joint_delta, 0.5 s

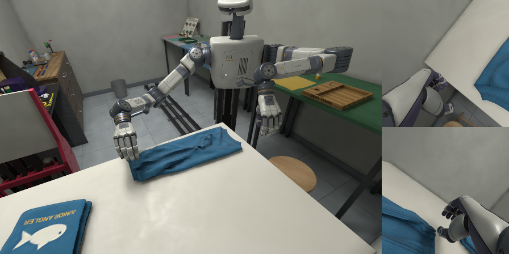R joints 37 46 -5 70 88 -50 -46, 704 -451 890, 55 24 -80, 73 33 60, 28, tips 15 25 124, 21 68 125, 4 68 126, -12 69 122, -28 71 109. L joints 100 27 -96 107 61 -83 88, 561 44 903, 0 0 -100, -100 -8 0, 42, tips 15 -18 124, 21 -75 126, 4 -76 125, -12 -76 122, -27 -78 109. Torso joints 568. Base. Camera 1184 -205 1362, -81 -6 -58, -4 100 -5

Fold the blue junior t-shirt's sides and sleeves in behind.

R487468508476513520448501t500499500i500500500m500500500r500500500l500500500 L500500500500500500500501t500500500i500501500m500500500r500500500l500500500 B500500500
